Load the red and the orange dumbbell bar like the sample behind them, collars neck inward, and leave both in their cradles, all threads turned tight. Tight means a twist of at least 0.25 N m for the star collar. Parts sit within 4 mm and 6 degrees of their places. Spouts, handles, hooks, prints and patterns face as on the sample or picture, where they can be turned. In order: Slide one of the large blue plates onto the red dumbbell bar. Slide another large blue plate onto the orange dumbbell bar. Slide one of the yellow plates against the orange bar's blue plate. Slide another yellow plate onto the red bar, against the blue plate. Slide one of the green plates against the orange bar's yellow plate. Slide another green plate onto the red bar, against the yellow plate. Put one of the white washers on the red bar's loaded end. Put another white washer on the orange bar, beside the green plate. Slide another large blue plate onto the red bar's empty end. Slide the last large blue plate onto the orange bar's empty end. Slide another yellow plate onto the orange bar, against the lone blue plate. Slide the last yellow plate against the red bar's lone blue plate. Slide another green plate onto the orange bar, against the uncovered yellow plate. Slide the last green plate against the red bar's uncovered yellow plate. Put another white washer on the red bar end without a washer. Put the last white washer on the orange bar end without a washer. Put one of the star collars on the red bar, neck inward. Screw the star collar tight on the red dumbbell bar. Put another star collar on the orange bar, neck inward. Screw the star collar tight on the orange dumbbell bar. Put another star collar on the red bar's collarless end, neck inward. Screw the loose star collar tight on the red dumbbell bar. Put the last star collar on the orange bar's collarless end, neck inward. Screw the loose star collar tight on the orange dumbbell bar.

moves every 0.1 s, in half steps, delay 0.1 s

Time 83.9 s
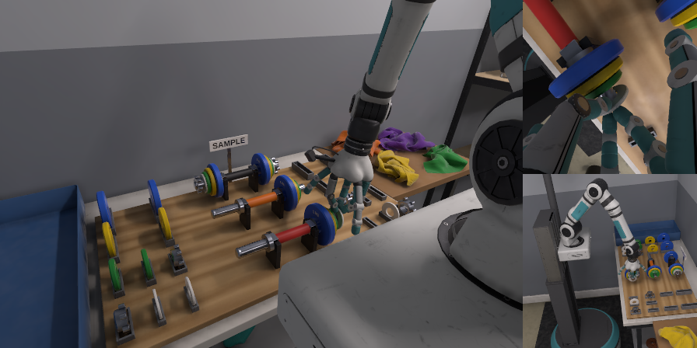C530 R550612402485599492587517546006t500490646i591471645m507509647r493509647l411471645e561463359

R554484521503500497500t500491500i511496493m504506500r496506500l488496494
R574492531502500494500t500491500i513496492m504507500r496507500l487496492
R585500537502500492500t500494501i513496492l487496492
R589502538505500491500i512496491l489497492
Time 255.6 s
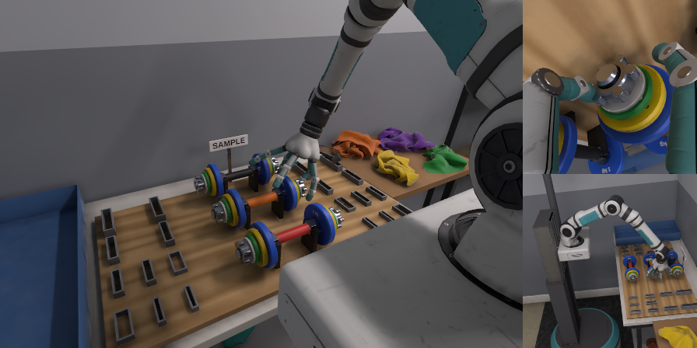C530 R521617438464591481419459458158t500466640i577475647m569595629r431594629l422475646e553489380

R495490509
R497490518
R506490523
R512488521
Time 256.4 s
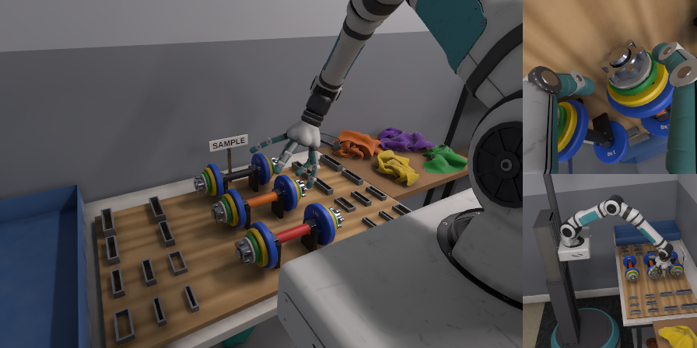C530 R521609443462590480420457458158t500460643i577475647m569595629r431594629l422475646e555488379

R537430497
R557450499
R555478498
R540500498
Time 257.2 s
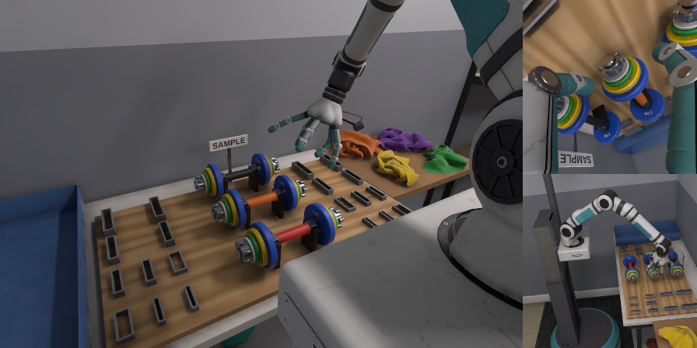C530 R534594443462590480420457458158t500460643i577475647m569595629r431594629l422475646e561479374

hold
R501502498
hold
hold
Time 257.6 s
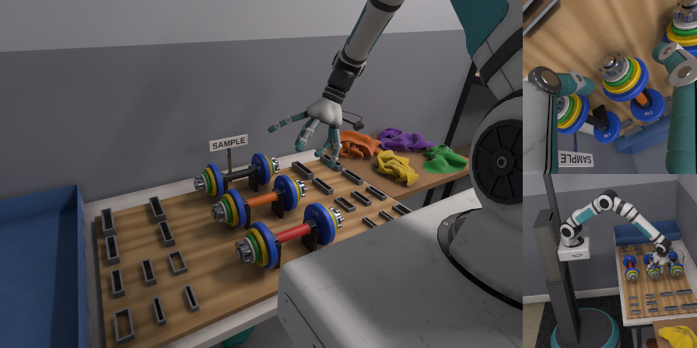C530 R534594443462590480420457458158t500460643i577475647m569595629r431594629l422475646e561479374

hold
hold
hold
hold
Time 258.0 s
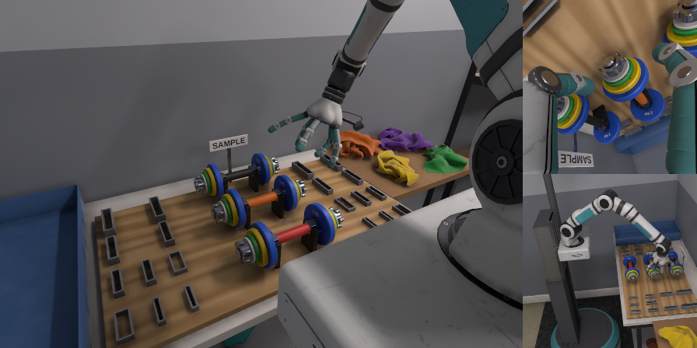C530 R534594443462590480420457458158t500460643i577475647m569595629r431594629l422475646e561479374

done
